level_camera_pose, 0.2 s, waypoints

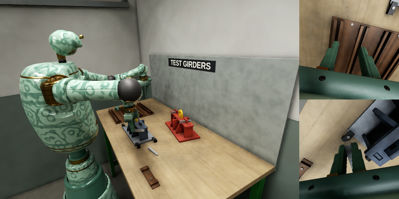R -135 466 831, 4 100 2, 14 -3 99, 11. L -71 387 1289, 0 100 0, -90 0 -44, 40. Base. Camera 1440, -2 32 95, 100 8 0
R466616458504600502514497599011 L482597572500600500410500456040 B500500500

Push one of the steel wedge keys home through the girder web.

R463616461504600502497498600000
